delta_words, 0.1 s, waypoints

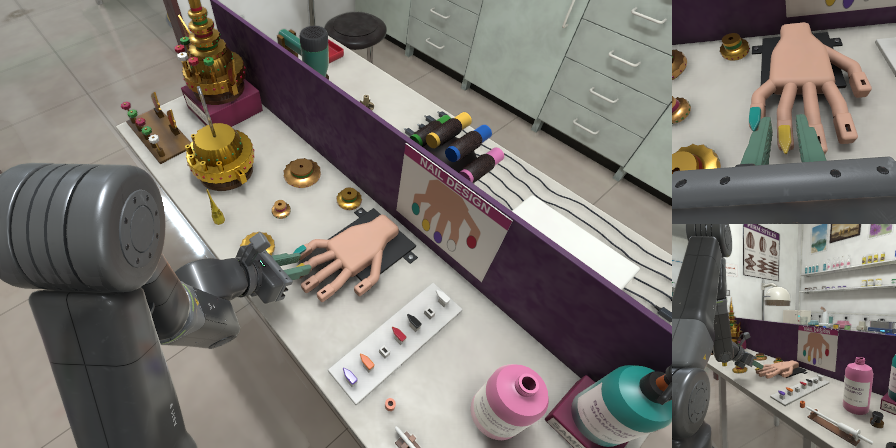R -93 736 451, 63 57 52, 64 0 -77, 26. Base. Camera 792, -2 80 60, 100 3 0

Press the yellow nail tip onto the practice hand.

R left 1 tipaway 0 close 1 B500500500
